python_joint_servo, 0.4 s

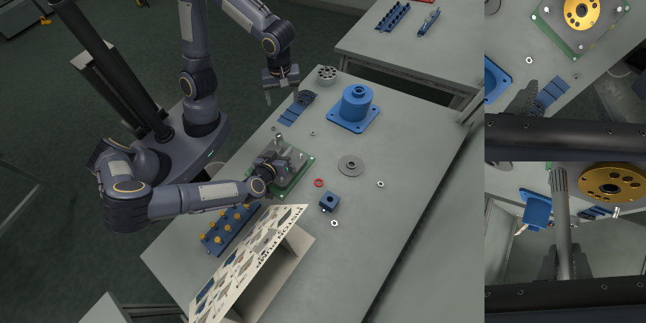R joints -4 66 27 89 48 33 35, 448 204 957, -14 92 -37, -90 -27 -33, 19. L joints -1 2 -10 112 -22 64 -50, 355 316 1048, 0 0 -100, -77 -64 0, 76. Torso joints 538. Base. Camera 733 -143 1649, -46 27 -84, 74 65 -19
right.servo_j([-0.072, 1.153, 0.467, 1.549, 0.844, 0.579, 0.605])
right.gripper.move(0.019)
left.servo_j([-0.018, 0.032, -0.172, 1.960, -0.376, 1.120, -0.868])
left.gripper.move(0.076)
torso.move(0.538)
base.move(0.000, 0.000, 0.000)

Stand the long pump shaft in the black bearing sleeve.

right.servo_j([-0.077, 1.146, 0.462, 1.569, 0.884, 0.651, 0.731])
right.gripper.move(0.000)
left.servo_j([-0.013, 0.029, -0.177, 1.964, -0.376, 1.117, -0.877])
left.gripper.move(0.110)
